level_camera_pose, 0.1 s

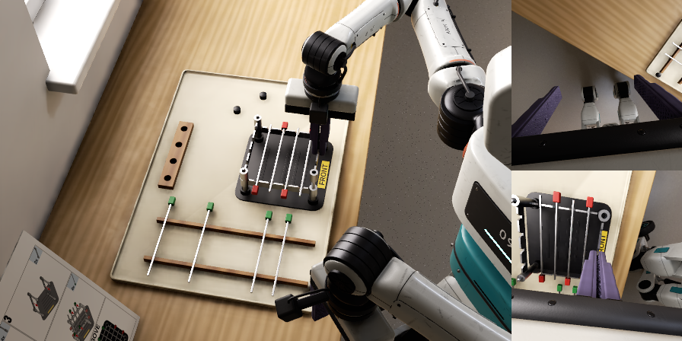R 81 1162 919, 0 100 0, 98 0 -20, 3. L 86 997 420, 0 100 0, -44 0 90, 128. Camera 1260, -3 80 60, 100 4 0
R520790480500600500598500480003 L522749355500600500456500590128

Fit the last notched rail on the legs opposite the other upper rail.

R520792480500600500598500480000
